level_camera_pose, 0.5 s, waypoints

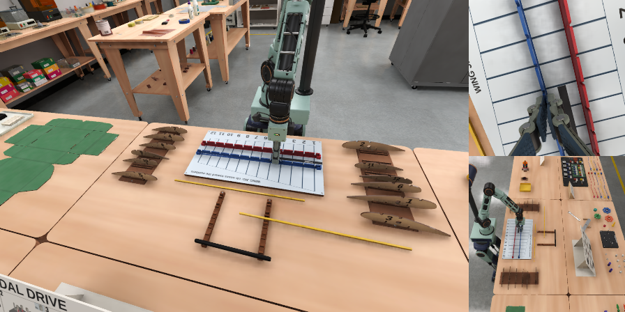R 119 584 603, 0 100 1, 25 -1 97, 3. Base. Camera 611, -5 68 73, 100 7 0
R530646401500600501525499597003 B500500500

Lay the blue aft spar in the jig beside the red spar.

R530647401500600500525500597000
